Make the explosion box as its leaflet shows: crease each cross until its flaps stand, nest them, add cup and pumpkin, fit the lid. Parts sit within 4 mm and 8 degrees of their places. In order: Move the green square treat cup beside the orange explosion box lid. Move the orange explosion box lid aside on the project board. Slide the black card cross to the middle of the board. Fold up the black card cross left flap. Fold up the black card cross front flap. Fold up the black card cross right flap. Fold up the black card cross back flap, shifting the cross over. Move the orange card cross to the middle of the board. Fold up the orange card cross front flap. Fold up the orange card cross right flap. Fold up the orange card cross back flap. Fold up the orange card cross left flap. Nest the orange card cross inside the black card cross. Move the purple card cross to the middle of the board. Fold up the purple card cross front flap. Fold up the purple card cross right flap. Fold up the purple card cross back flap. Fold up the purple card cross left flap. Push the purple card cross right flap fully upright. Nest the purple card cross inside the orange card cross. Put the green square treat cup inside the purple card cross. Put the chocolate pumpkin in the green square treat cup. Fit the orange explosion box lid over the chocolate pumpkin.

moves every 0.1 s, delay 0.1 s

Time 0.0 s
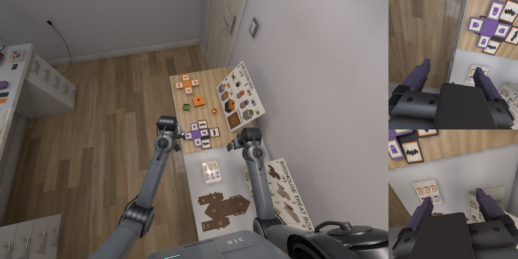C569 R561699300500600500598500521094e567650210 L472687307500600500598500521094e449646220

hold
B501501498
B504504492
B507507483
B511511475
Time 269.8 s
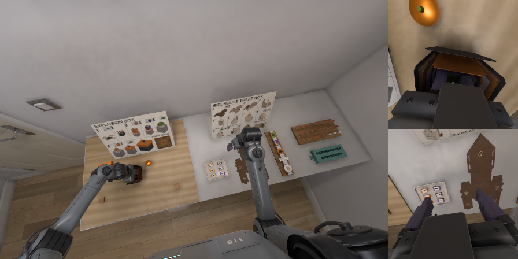C569 R559701298500600500598500520094e565652208 L401744264500600500520500402019e388631202

hold
L500495500
L500487500
L499476500
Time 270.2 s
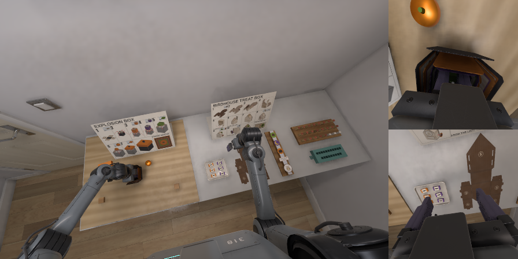C569 R559701298500600500598500520094e565652208 L401742264500600500520500402020e387631202

L500466500
L505463505
L514465513
L524476523
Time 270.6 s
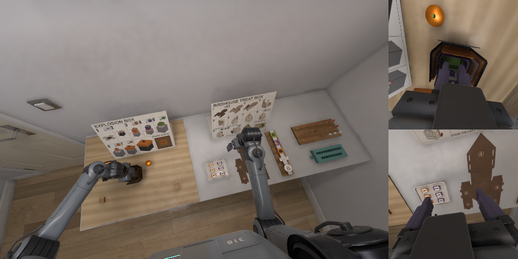C569 R559702298500600500598500520094e565652208 L402728265500600500521500402020e383627200

L531490530
L534499531
L532500530
L523505522
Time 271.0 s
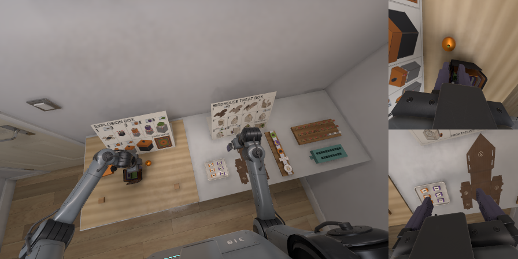C569 R559701298500600500598500520094e565652208 L417724279500600500521500402020e391632213

L512511511
L504511503
L500505501
hold
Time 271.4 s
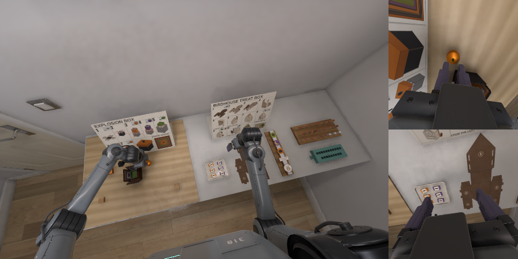C569 R559701298500600500598500520094e565652208 L420727282500600500520500402020e394633216

hold
L500501499
L500507499
L500513499
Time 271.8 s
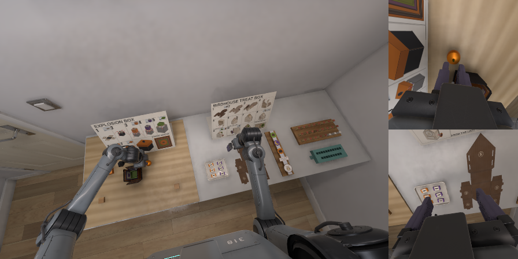C569 R559701298500600500598500520094e565652208 L420729282500600500521500402020e395634216

L501518499
L500520499
L500518500
L500514500
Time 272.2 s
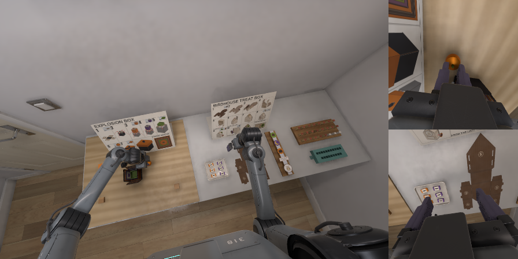C569 R559701298500600500598500520094e565652208 L420736282500600500521500402020e397635217

L500508500
hold
hold
hold
L500500500500499500480
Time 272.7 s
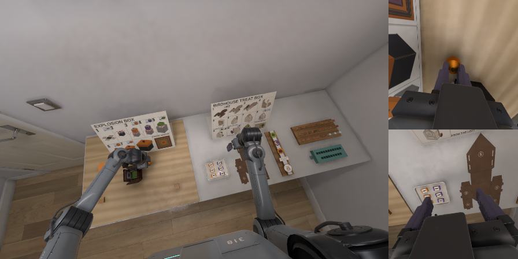C569 R559701298500600500598500520094e565652208 L420739282500600500520500402020e398635217

hold
hold
hold
hold
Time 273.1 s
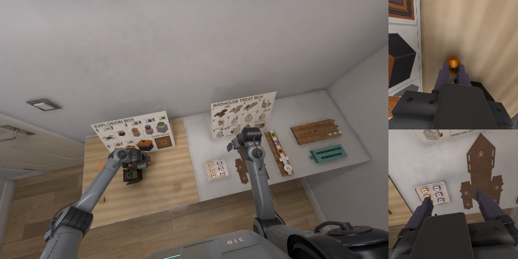C569 R559701298500600500598500520094e565652208 L420739282500600500521500402013e398635217

hold
L500499499
L500492499
L500483500
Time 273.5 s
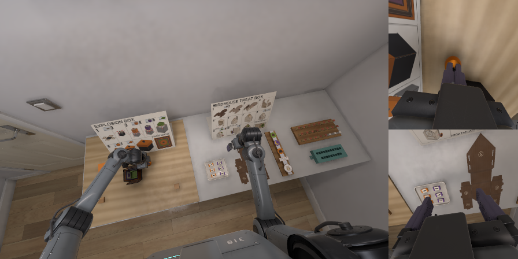C569 R559701298500600500598500520094e565652208 L420738282500600500521500402005e398635217

L500471501
L499462500
L496458497
L491460493
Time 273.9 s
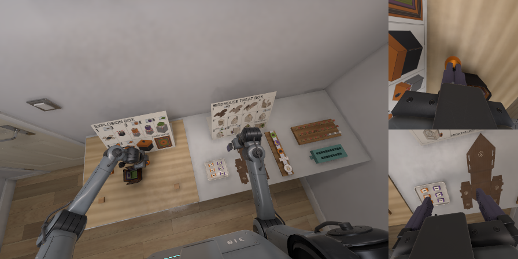C569 R559701298500600500598500520094e565652208 L420724281500600501521501402006e392632214

L480475482e476483487
L470491471
L467498468
L470500471
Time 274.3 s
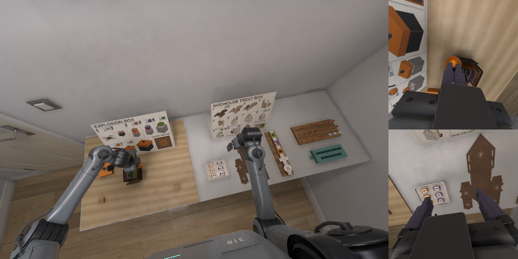C569 R559702298500600500598500520094e565652208 L410715272500600500521500402005e382625205

L477500479
L483500485
L492500492
hold
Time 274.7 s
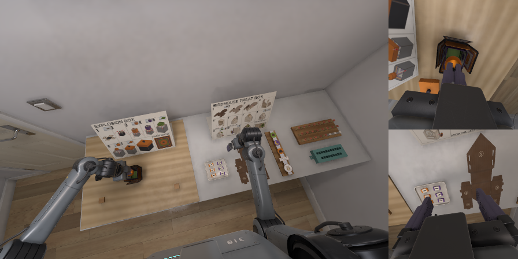C569 R559702298500600500598500520094e565652208 L402715264500600500521500402005e377621199

hold
L500500500
hold
hold
L500509500
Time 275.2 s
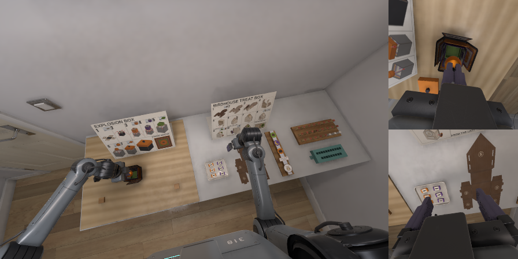C569 R559702298500600500598500520094e565652208 L401715263500600500521500402005e377621198

L500520501
L501528501
L500532500
L500532500
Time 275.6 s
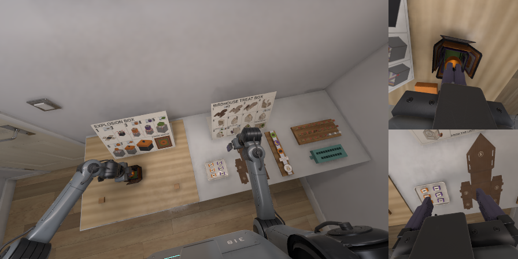C569 R559701298500600500598500520094e565652208 L401727264500600500521500402005e381625199

L500529500
L500521500
L500514500
L499507500
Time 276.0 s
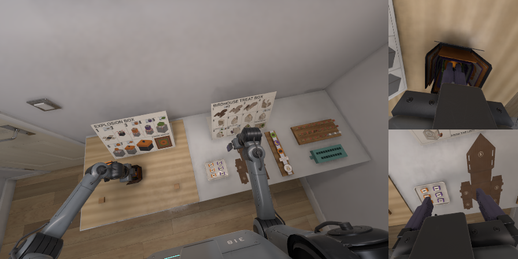C569 R559702298500600500598500520094e565652208 L401737264500600500521500402005e384628201

L500502500
hold
hold
L500500500500500500511
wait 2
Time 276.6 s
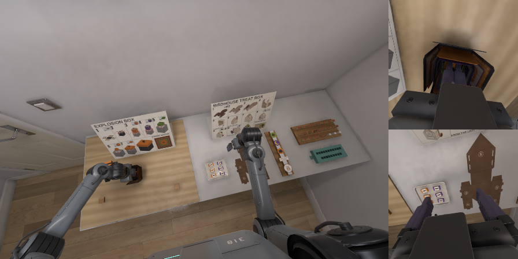C569 R559702298500600500598500520094e565652208 L401737264500600500521500402005e384629201

hold
hold
hold
L500496500
L500488500
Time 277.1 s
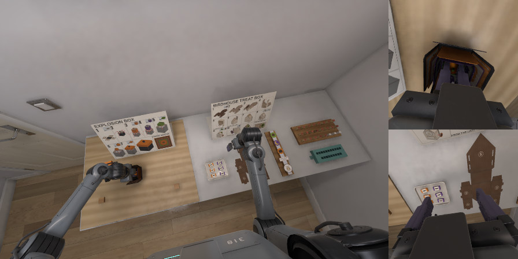C569 R559702298500600500598500520094e565652208 L401737264500600500521500402016e384628201

L500480500
L500473500
L503474501
L508482502
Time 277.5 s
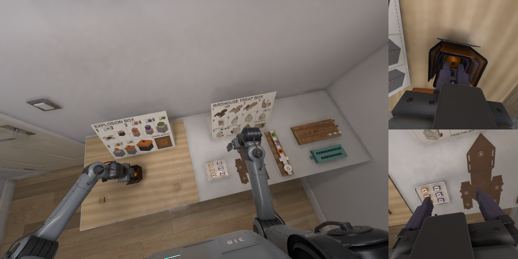C569 R559702298500600500598500520094e565652208 L401729264500600500521500402016e381626199

L517490504
L525496505
L531500506
L533502507
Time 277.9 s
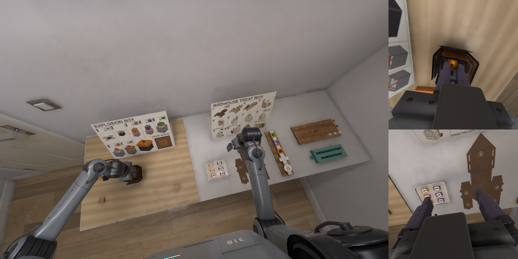C569 R559702298500600500598500520094e565652208 L408723265500600500521500402016e382626200

L528504506
L519507505
L509511502
L502515500
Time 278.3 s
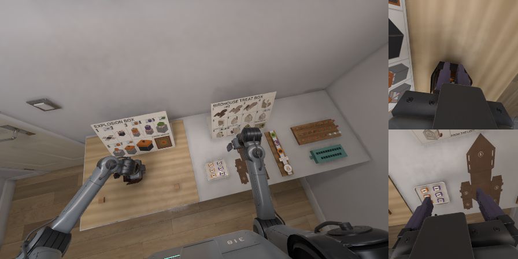C569 R559702298500600500598500520094e565652208 L420725268500600500521500402016e388631204

L495513498
L488507497
L484502497
L485500497
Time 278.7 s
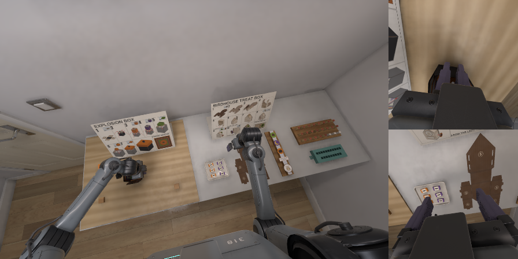C569 R559702298500600500598500520094e565652208 L417730267500600500521500402016e388631204

L490500498
hold
L503500497
L510500493
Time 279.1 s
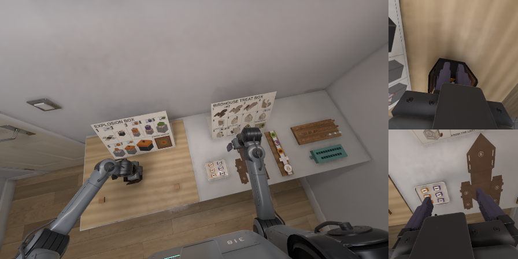C569 R559702298500600500598500520094e565652208 L413730266500600500521500402016e386630203

L513500486
L512500478
L509500470
L508501465
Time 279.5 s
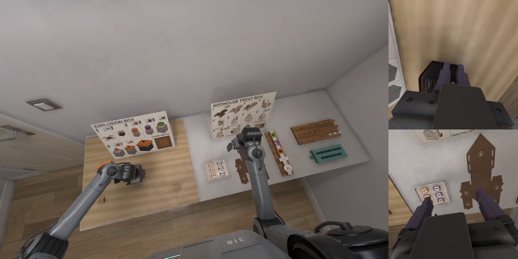C569 R559701298500600500598500520094e565652208 L418730260500600500521500402016e386630199

L504500467
L497500474
L487500482
L478500488
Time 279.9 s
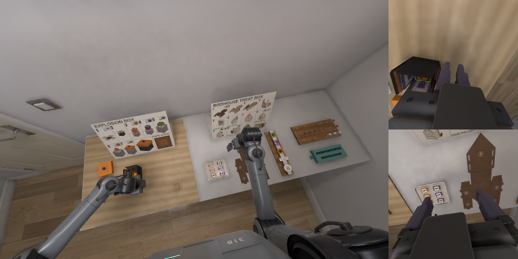C569 R559702298500600500598500520094e565652208 L419730246500600500521500402016e381625188

L473500493
L473500497
L478500503
L485500511
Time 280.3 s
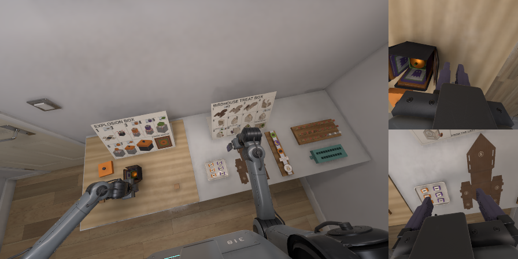C569 R559702298500600500598500520094e565652208 L408730243500600500521500402016e377620186

L491500515
L495500514
L497500510
hold
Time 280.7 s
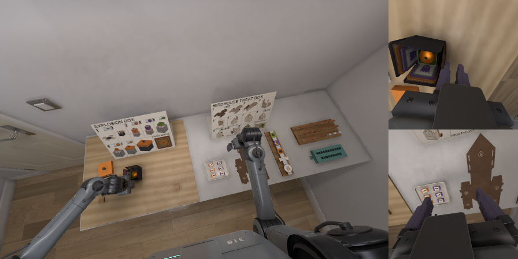C569 R559702298500600500598500520094e565652208 L404730249500600500521500402016e378622190

L500497501
L500492499
L500489498
L500489497
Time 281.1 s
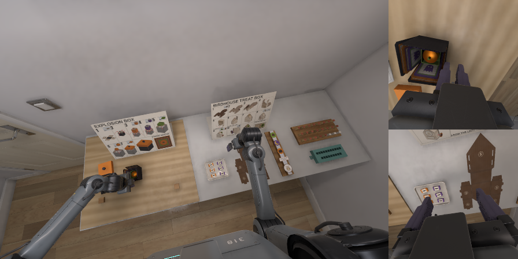C569 R559702298500600500598500520094e565652208 L404729249500600500521500402016e377621190

L500492498
hold
hold
hold
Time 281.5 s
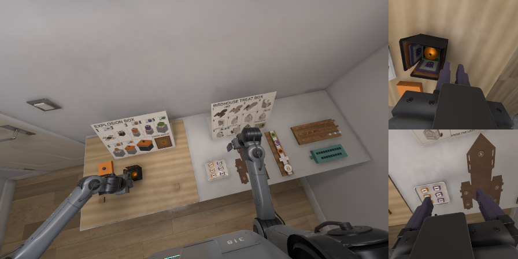C569 R559702298500600500598500520094e565652208 L404725249500600500521500402016e376619189

L500497500500500500524
L500494500
L500495499
hold
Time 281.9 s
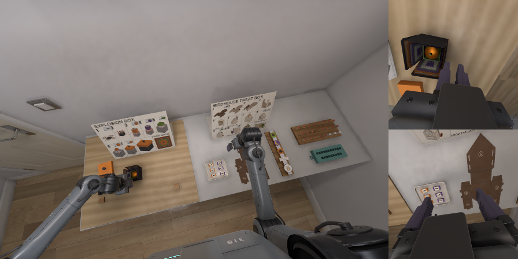C569 R559702298500600500598500520094e565652208 L404724249500600500521500402020e375618189

L500500500
hold
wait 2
L500500502
L498499508502501500500
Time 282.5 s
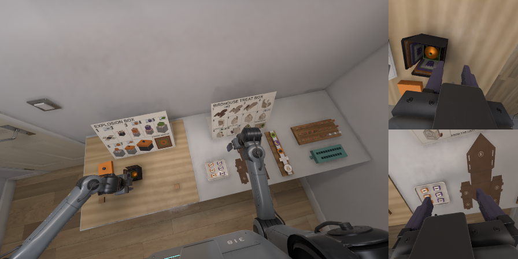C569 R559702298500600500598500520094e565652208 L404724249500600500521500402040e375618189

L494497521505501501500e503504502
L489494535507502503500e506508504
L485490547510502505500e508511506
L478486557512502507500e510513508
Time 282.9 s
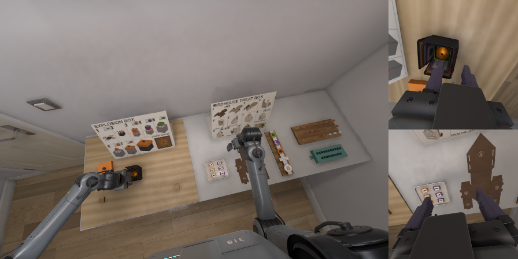C569 R559702298500600500598500520094e565652208 L401722257498600506519507402040e376620190

L471481563513502508500e512514509
L464476565513501510500e514515511
L457472562512499511500e516517512
L450470554510498512500e518518513
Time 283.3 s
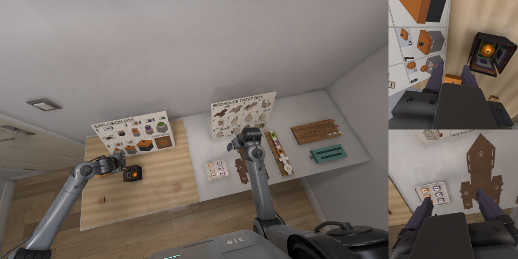C569 R559702298500600500598500520094e565652208 L387713287485595527514529405040e383628196

L445471543507496512500e520517513
L443475529503494510500e522517514
L444482514499493508500e523517515
L449491499495492504500e524516515
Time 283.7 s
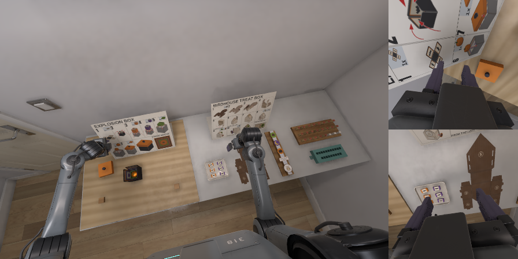C569 R559702298500600500598500520094e565652208 L363701304469589532515538409040e393636202

L458502485492492500500e525514514
L469512475490493497500e524513513
L478519468489495494500e523511511
L487523464490496491500e521509510
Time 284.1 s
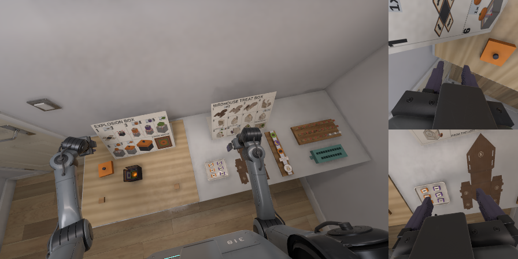C569 R559702298500600500598500520094e565652208 L346704297469593517526526407040e404641209

L494525464491498489500e518507508
L501526466492499488500e515506507
L507525469494500488500e514505506
L512523474495501489500e513504504
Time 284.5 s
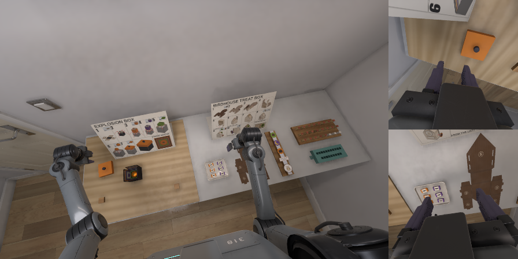C569 R559702298500600500598500520094e565652208 L344713283483598506531511405040e409643212

L513519479496501491500e510503503
L511514485498500493500e507503502
L507509490499500495500e505502502
L504504495
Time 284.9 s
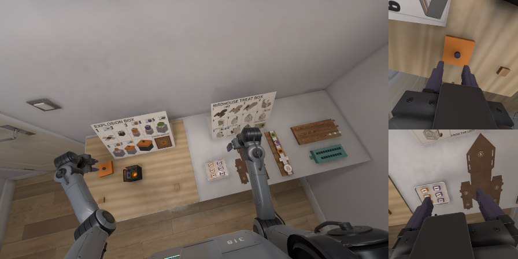C569 R559702298500600500598500520094e565652208 L350722273499600501531501405040e414645213

hold
hold
hold
L499506499
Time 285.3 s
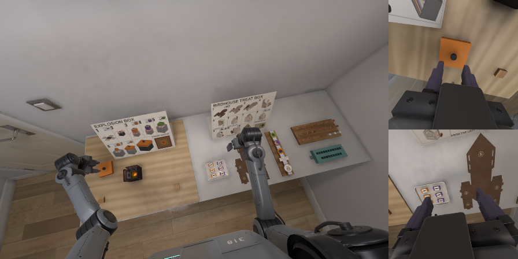C569 R559701298500600500598500520094e565652208 L350722272500600500530500405040e415645213

L499513499499500499500
L500515500
L500513501
L501508499
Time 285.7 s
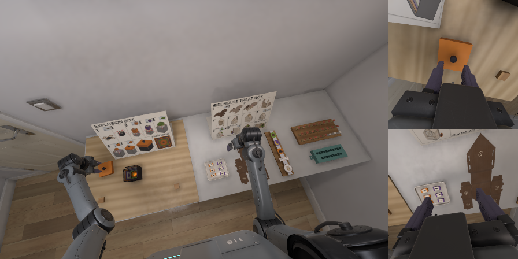C569 R559701298500600500598500520094e565652208 L350728272501600499530499405040e412644215

L500502499
hold
hold
L500507500501500500500
L500514501
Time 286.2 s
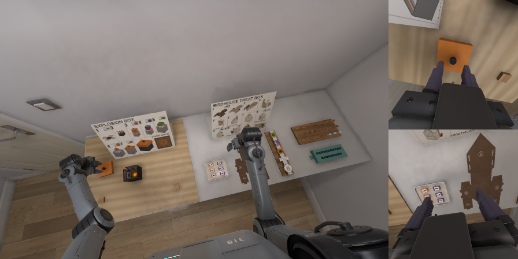C569 R559701298500600500598500520094e565652208 L350729272501600499530499405040e412644214

L500518500
L500519501500500501500
L501518501
L501515500
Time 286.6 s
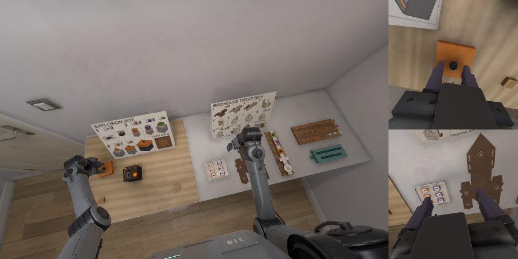C569 R559701298500600500598500520094e565652208 L350736272500600500530500405040e409642217

L499507500
hold
hold
hold
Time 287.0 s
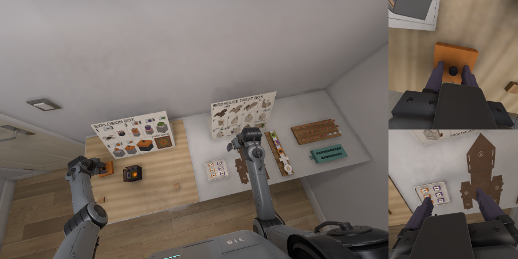C569 R559701298500600500598500520094e565652208 L350740272500600500531500405040e408641218

L500501500501500500460
hold
L501500500500500500500
hold
L500500500
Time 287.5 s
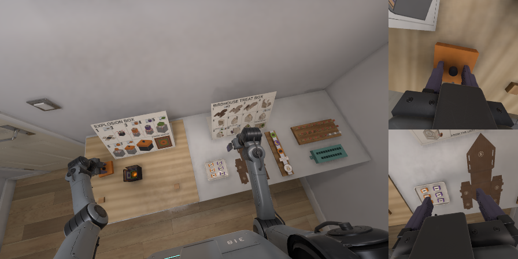C569 R559701298500600500598500520094e565652208 L350740272500600501531501405035e408641218

hold
L500499499
L500491500
L500482500
